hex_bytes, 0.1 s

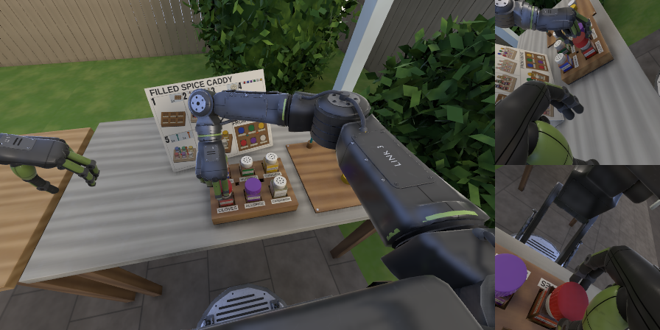R -70 449 300, 1 100 0, 12 -1 -99, 43, tips 15 16 125, 23 74 125, 6 74 125, -11 43 56, -22 42 50. L -398 357 242, 0 100 -1, -94 0 -35, 61, tips 15 -9 125, 24 -85 126, 6 -85 125, -10 -40 66, -21 -39 60. Base. Head -11 50. Camera 568, 0 77 64, 100 0 0

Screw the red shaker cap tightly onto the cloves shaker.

8057FF84580A804801B488008008008008008008008008008008008008008008008008008008008008005D1800800800800800800800800800800800800800800800800800800800800
